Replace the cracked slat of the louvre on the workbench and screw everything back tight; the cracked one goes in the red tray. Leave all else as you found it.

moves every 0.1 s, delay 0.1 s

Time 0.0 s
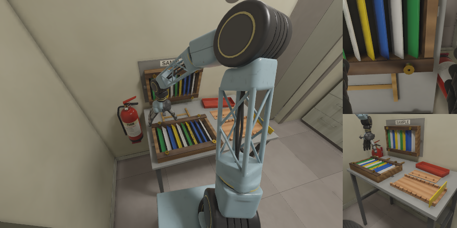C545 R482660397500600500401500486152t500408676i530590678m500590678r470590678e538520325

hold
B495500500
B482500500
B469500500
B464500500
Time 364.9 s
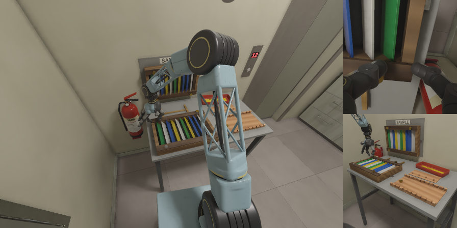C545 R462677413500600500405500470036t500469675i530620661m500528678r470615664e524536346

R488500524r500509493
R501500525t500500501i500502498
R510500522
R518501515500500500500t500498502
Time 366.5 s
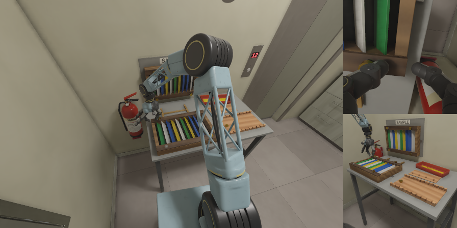C545 R459677419500600500405500470034t500472675i530625657m500528678r470624657e522539349

R509501522t500499500
R517501514t500497500
R522500505
R522500493t500495501
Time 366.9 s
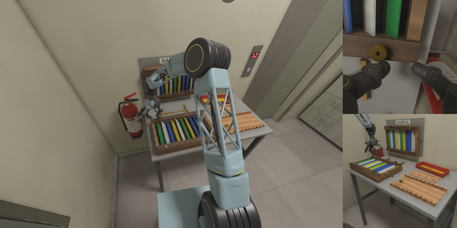C545 R466677424500600500405500469033t500472675i530625657m500528678r470624657e525541351

R519500483
R510501473t500497501
R500501472
R490501476
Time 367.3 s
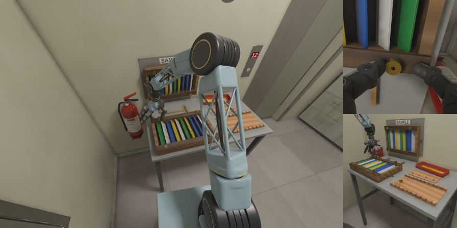C545 R469677417500600500405500469040t500465676i530625657m500528678r470624657e528536347

R484501483t500503499
R478500494t500504499
R477500505t500505499e491510509
R480500516t500505499
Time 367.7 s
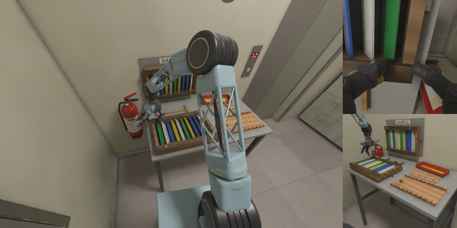C545 R462677413500600500405500470037t500468676i530625657m500528678r470624657e524537347

R488500524t500503500
R499500525
R510501523
R518500515t500498500
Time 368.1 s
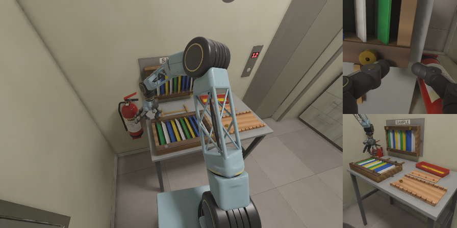C545 R461677422500600500405500470033t500472675i530625657m500528678r470624657e524542352

R521500505t500497501
R521500492t500496501
R520500484t500495501
R517501485
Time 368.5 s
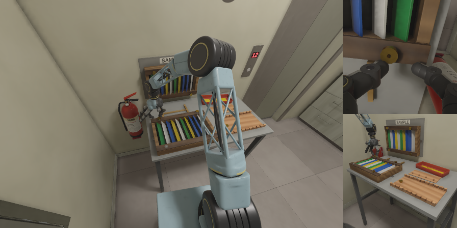C545 R469677422500600500405500469038t500468676i530625657m500528678r470624657e528539350

R512501494
R508501501t500501500
hold
Rt500502500
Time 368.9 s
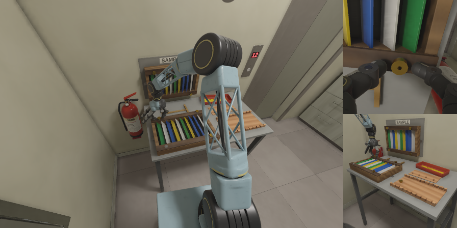C545 R472678420500600500405500469038t500468676i530625657m500528678r470624657e530538349

hold
hold
R499501500t500504500m500497500
R499503500500501500500t500506500m500495500
hold
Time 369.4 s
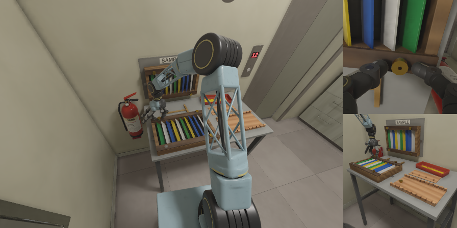C545 R472678420500600500405500469034t500470676i530625657m500527678r470624657e530538349

Rt500506500m500495500
Rt500506500m500495500
Rt500501500
Rm500495500
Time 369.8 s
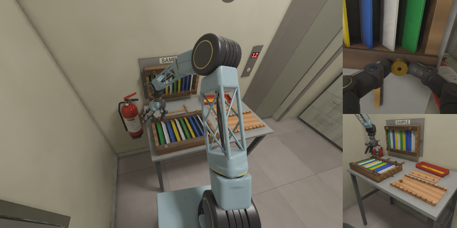C545 R472678420500600500405500470023t500476676i530625657m500522678r470624657e530539349

R499500500500503500500t500507497i500499501m500492497
R500500500500519500500t500520492i500495504m500475489r500497503
R500500500500538500500t500530486i500493506m500461478r500493506
R500499499500549500500t500532485i500493506m500458476r500491508
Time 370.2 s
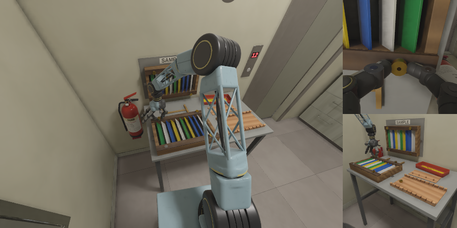C545 R472679420500600500401500486019t500477676i530622659m500520677r470623658e527538348

R500499499500551500500i500492506m500458476r500492507
R500499500500551500500i500492506r500492506
R499499500500552500500i500492506r500492505
R499499500500552500500i500492505r500494504
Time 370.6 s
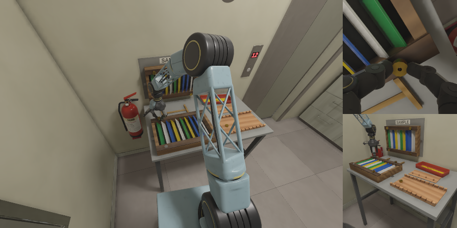C545 R472679421500600500421500562018t500478675i530612667m500519677r470611668e519536344

R500499500500551500500i500492505r500494504
R499499500500551500500r500492505
R500499500500551500500i500494503r500494503
R500499500500551500500
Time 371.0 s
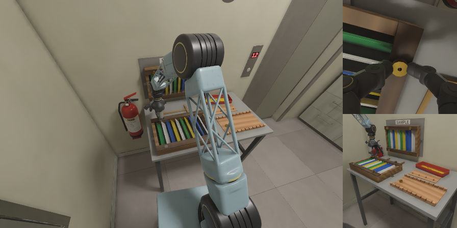C545 R472679420500600500472500596018t500478675i530605672m500519677r470604672e510535340

R500499500500551500500i500495503r500498501
R500499500499551500500i500495502r500496502
R499499500499547500500
R499499500500531500500
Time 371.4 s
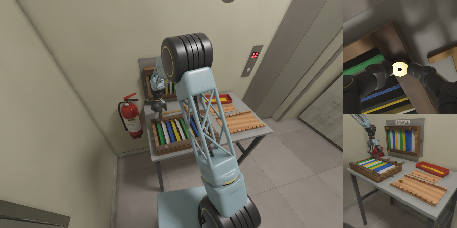C545 R472679421500600500542500591018t500478675i530598675m500520677r470600674e502535337

Ri500497501r500497501
R500499499500502500500
hold
Rr500498501
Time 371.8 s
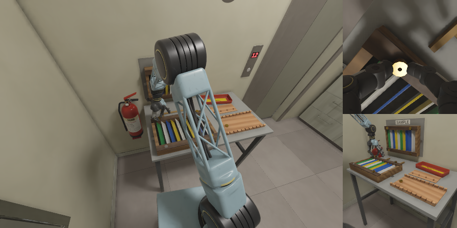C545 R472679420500600500559500581018t500478675i530595676m500520677r470596676e501535336

hold
R500499500500502500500
R500499500500513500500
R500499500500526500500
R500499500500533500500
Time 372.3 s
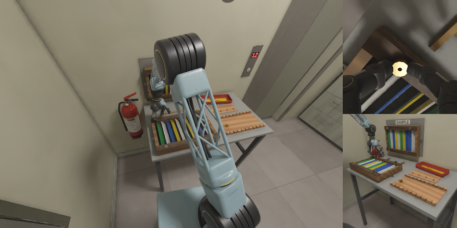C545 R472679420500600500567500574018t500478675i530595676m500520677r470595676e499535335

R500499500500535500500
R500499500500535500500
R500499500500533500500
R500499500500521500500
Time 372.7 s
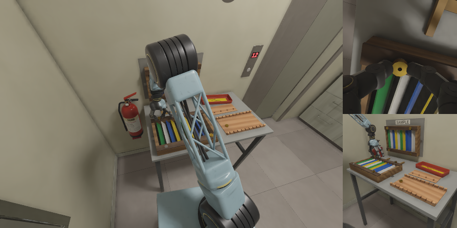C545 R472679420501600500594499534018t500478675i530595676m500520677r470595676e493536333

hold
R500499500500501501500
hold
hold
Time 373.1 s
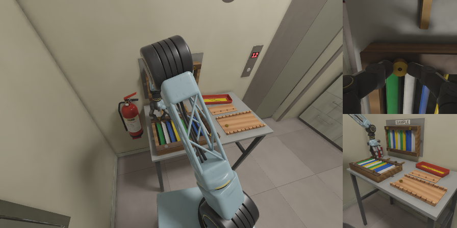C545 R472679420500600500598500521018t500478675i530595676m500520677r470595676e492537332

R500499500500513500500
R500499500500527500500
R499499500500535500500
R500499500500535500500
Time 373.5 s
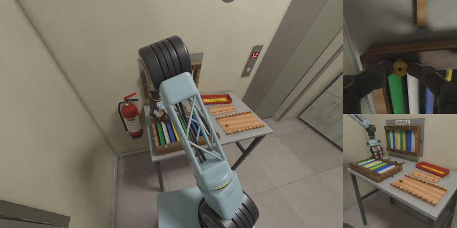C545 R472679420500600500600500498018t500478675i530595676m500520677r470595676e489537331

R500499500500535500500
R500499500500533500500
R500499500500521501500
R500499500500508501500
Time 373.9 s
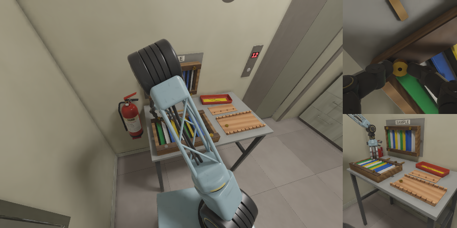C545 R472679420501600500588499453018t500478675i530595676m500520677r470595676e483539329

R500498500500501500500
hold
hold
hold
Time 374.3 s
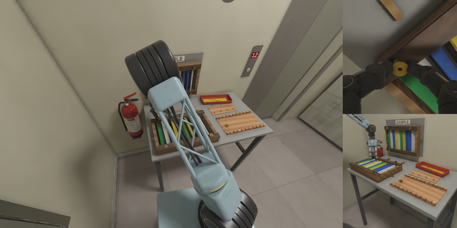C545 R472679420501600500587499450018t500478675i530595676m500520677r470595676e483539329

R500499500500513501500
R500499500500527501500
R500499500500535500500
R500499500500535500500
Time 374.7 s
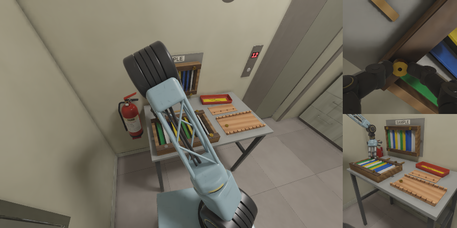C545 R472679420500600500573500432018t500478675i530595676m500520677r470595676e480541328

R500499500500535500500
R500498500500533500500
R500499500500522500500
hold
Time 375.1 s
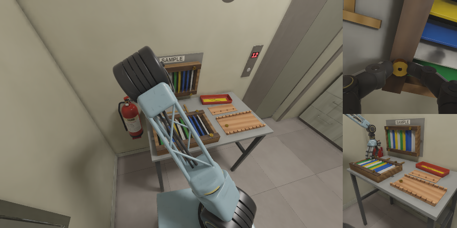C545 R472679420500600499535499406018t500478675i530595676m500520677r470595676e475543326

hold
hold
R500499500501510500500
R500499500501521500500e481509491
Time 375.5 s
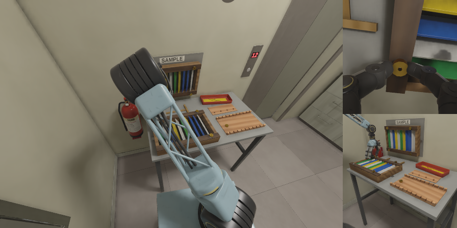C545 R472679420500600500528500404018t500478675i530595676m500520677r470595676e474543325

R500499500500527500500e468518487
R500499500500525500500e465522487
R500499500500516500500
hold
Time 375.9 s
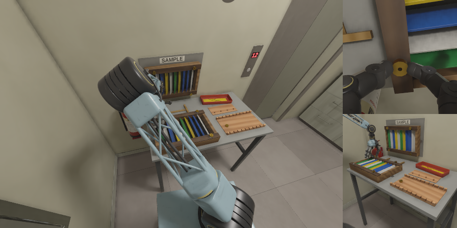C545 R472679420500600499499499400018t500478675i530595676m500520677r470595676e463550321

hold
hold
R500498500t500515494m500476490e494503497
Rt500501500m500499500e491505495
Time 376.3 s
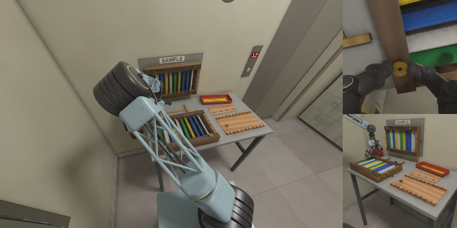C545 R472679420500600499497499400018t500478675i530595676m500520677r470595676e462551321

Rt500499500m500501500
R500498500
Rt500500499
Rt500500499m500500499
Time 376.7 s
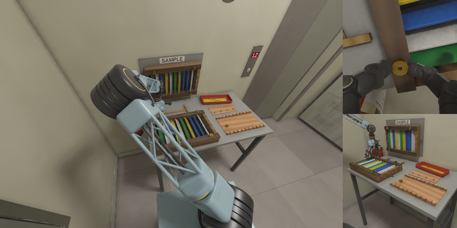C545 R472678420500600499497499400024t500476676i530595676m500523678r470595676e461552321

R500498500t500496499i500502499m500503499r500502499e497502497
R500496500t500492500i500515492m500507500r500516492e494504495
R501492499t500492500i500520489m500508500r500520488e493503494
R502488499t500495501i500520488m500505501r500521486e494501493
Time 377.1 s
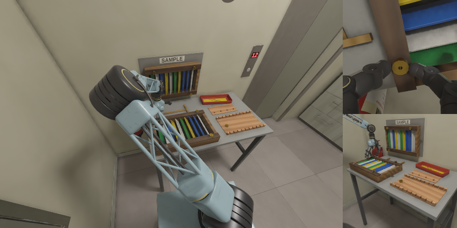C545 R472677420500600500497500400032t500472675i530602673m500527678r470603673e459552319

R510485500500497500500i500517488m500502500r500514489e496499494
R519485500500492500500i500511491r500511491e503495497
R533488499500486500500i500507494m500499500r500507494
R547491498500482500500i500504497e531476508
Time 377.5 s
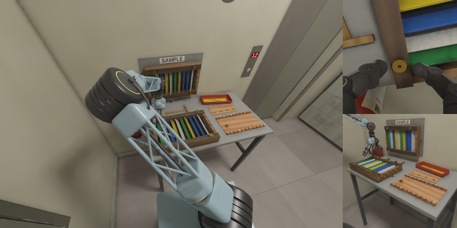C545 R477672420500600500503500400039t500468676i530622659m500530678r470621660e461550318

R558494497500477500500r500503498e540472513
R566497497500474500500i500501499
R570499497500472500500
R570500497500471499500
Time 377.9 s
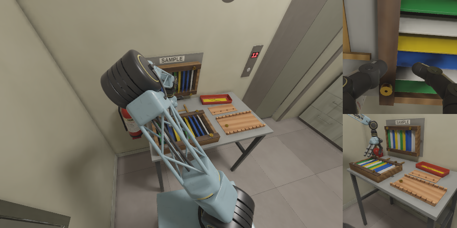C545 R504670419500600500540500408038t500468676i530624657m500529678r470625656e477540324

R570499497500471499500
R570499497500472499500
R570500497500472500500
R570500497500472500500
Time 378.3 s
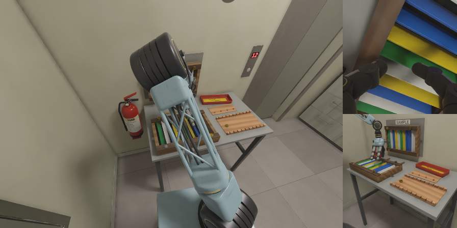C545 R528670417500600500569500428038t500468676i530624657m500529678r470625657e495533330

R570500496500471499500
R570499497500471499500e541495514
R570499497500472499500
R570500497500472500500
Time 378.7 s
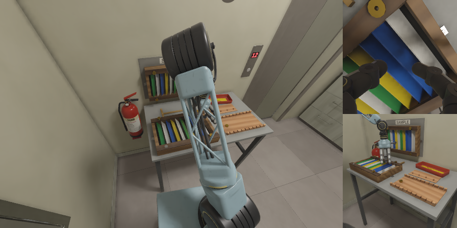C545 R560670416500600500594500465038t500468676i530624657m500529678r470625657e513531336

R569500496500472500500
R568500497500473500500
R565501498500473499500
R562503497501474499500
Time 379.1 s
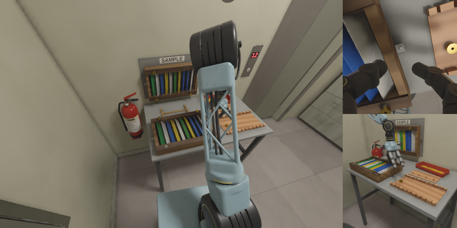C545 R584670415500600500600500498038t500468676i530624657m500529678r470625657e531531341

R554508497501478499500
R544515497500483500500
R530523499500488500500
R521529500500492499500
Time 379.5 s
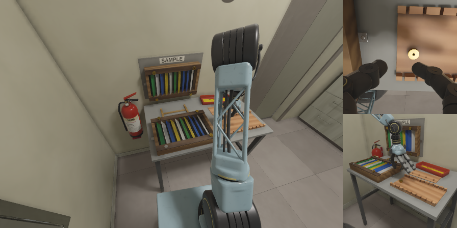C545 R605676413499600500596501529038t500468676i530624657m500529678r470625657e545535346

R513528499501495499500
R507526499501497500500
R505518499501498500500
R503512500
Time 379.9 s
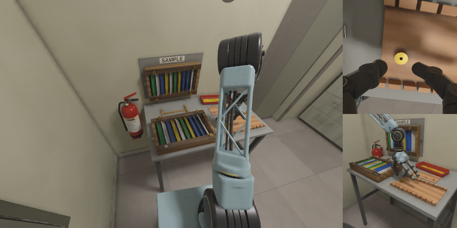C545 R609685413500600500594500534038t500468676i530624657m500529678r470625657e550539351

R501505500
R500502500
hold
hold
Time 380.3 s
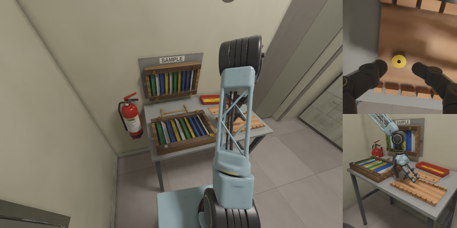C545 R610687413500600501594500535038t500468676i530624657m500529678r470625657e550540351

R500504500e496503504
R500508500e497506506
R499513500499500500500e500507507
R500514499e503507507
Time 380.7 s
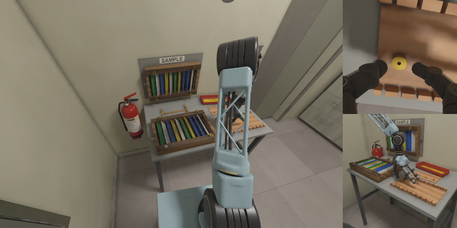C545 R610690413500600500594500535038t500468676i530624657m500529678r470625657e550542353

R500511499
R500507500
R500503500
hold
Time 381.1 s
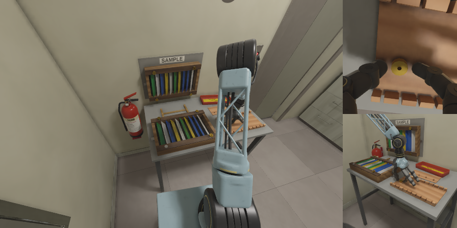C545 R610694413500600500594500535038t500468676i530624657m500529678r470625657e550544355

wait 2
R500501500t500504500m500497500
Rt500506500m500495500
hold
Rt500506500m500495500
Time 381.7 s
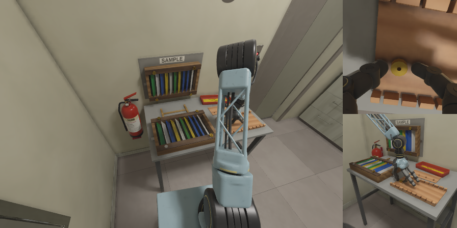C545 R610694413500600500594500535032t500471676i530624657m500526678r470625657e550544355

Rt500506500m500495500
Rt500506500m500495500
Rt500503500m500495500
Rt500505498i500499502m500493498r500499501
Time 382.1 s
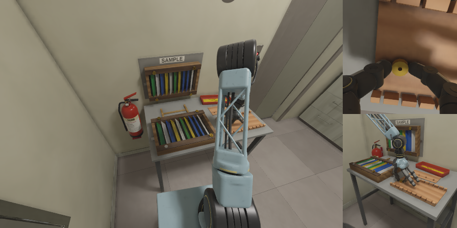C545 R610694413500600500594500535024t500476676i530624657m500523678r470625657e550544355

R500501500t500509496i500494505m500486494r500495504
Rt500514494i500493506m500480491r500491507
Ri500490508r500492507
Rt500514495i500493505m500480492r500492506
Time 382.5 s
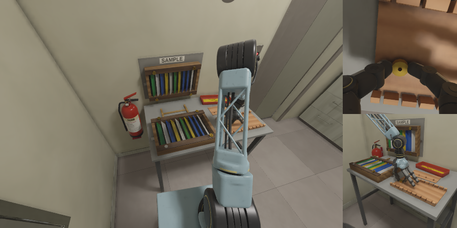C545 R610694413500600500594500535020t500477675i530614666m500521677r470618663e550544355

Ri500495503r500492506
Ri500498501r500492506
Ri500501499r500492505
R500499500r500493504
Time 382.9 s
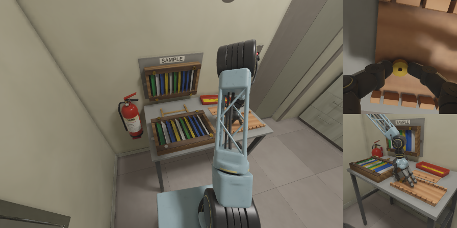C545 R610694413500600500594500535020t500478675i530604673m500521677r470610668e550544355

R500498500r500497502
R500494500i500505497r500495503
R500489500
R500483500r500498501
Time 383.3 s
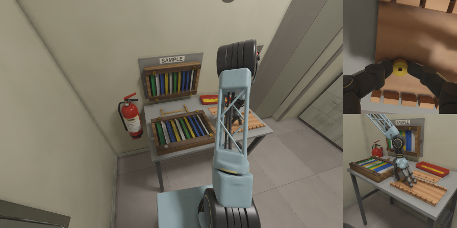C545 R610693413500600500594500535020t500478675i530604673m500521677r470604672e550543354

R500478500r500499500
R500474500
R500472500r500498501
R499471500500498500500r500496502
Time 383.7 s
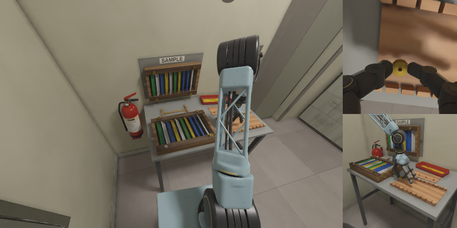C545 R610684413500600500594500535020t500478675i530608670m500521677r470602673e548538349

R497471499500497500500
R492474497500491500500
R485479493500482500500
R475486488499471500500r500498501
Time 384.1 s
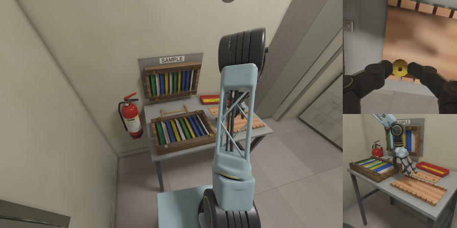C545 R607672412500600500589500546020t500478675i530608670m500521677r470598675e546532342

R466492483499460500500
R458496481500451500500
R455498479500446500500
R453499478500445500500
